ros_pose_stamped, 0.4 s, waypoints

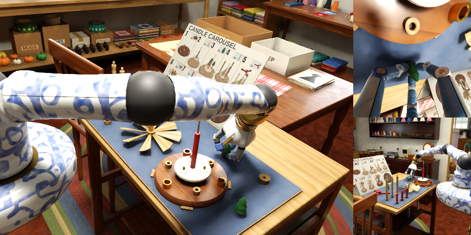R 647 -105 43, 11 39 -91, 24 88 41, 18, tips 0 -17 146, 15 9 146, -16 9 145. Base. Camera 82 -640 606, 48 70 -52, 85 -52 9
pose: {position: {x: 0.6466, y: -0.1055, z: 0.0430}, orientation: {x: 0.130, y: 0.969, z: 0.206, w: 0.029}}
gripper: {position: 0.0185}
thumb: {thumb_x: 0.0000, thumb_y: -0.0169, thumb_z: 0.1458}
index: {index_x: 0.0146, index_y: 0.0086, index_z: 0.1458}
middle: {middle_x: -0.0156, middle_y: 0.0086, middle_z: 0.1454}
base: {forward: 0.0000, left: 0.0000, turn_left: 0.000}

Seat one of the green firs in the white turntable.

pose: {position: {x: 0.6448, y: -0.1076, z: 0.0687}, orientation: {x: 0.121, y: 0.971, z: 0.206, w: 0.028}}
gripper: {position: 0.0027}
thumb: {thumb_x: 0.0000, thumb_y: -0.0065, thumb_z: 0.1408}
index: {index_x: 0.0013, index_y: 0.0007, index_z: 0.1379}
middle: {middle_x: -0.0026, middle_y: 0.0016, middle_z: 0.1384}
base: {forward: -0.0002, left: 0.0002, turn_left: 0.000}
